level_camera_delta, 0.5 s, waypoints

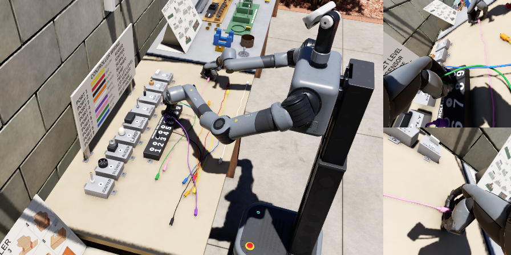R 137 1363 1948, -2 100 1, -80 -2 60, 1, tips 17 32 107, 25 56 109, 6 44 66, -13 41 59. L -64 1301 1604, -6 99 10, 25 12 -96, 1, tips 17 -39 122, 24 -56 124, 6 -57 124, -14 -43 56. Base. Camera 1361, 2 66 75, 100 -3 0

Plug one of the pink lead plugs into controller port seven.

R497467497489494502499t501512496i499489495m500500498r500501498 L500500500500500500504t500503500i500498500m500499500r500500500 B500500500
